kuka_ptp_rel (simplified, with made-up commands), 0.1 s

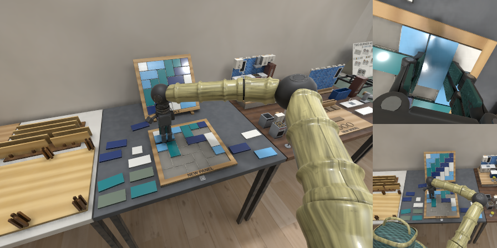R joints 98 31 76 97 -85 -80 -32, 768 -45 50, 0 0 -100, 99 11 0, 47. Torso joints 624. Base. Camera 134 -18 623, 76 -16 -63, -21 -98 0

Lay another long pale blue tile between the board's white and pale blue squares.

PTP_REL {A1 -0.10, A2 0.01, A3 -0.15, A4 0.00, A5 -0.11, A6 0.19, A7 0.00}
GRIP(37.7)
